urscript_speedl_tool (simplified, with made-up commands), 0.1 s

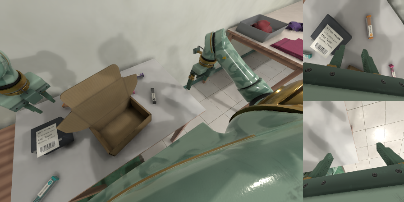R 241 428 393, 2 100 -3, 85 0 53, 110. L -400 350 209, -18 98 9, 45 1 89, 42. Base. Camera 536, 0 84 54, 100 0 0

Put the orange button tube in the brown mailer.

right: speedl(in_tool([0.000, 0.000, 0.000, 0.00, 0.00, 0.00]), a=5)
right: rq_move(0)
left: speedl(in_tool([0.046, 0.155, 0.212, 0.28, 0.39, -0.53]), a=5)
left: rq_move(157)
set_base([0.000, 0.000, 0.00])
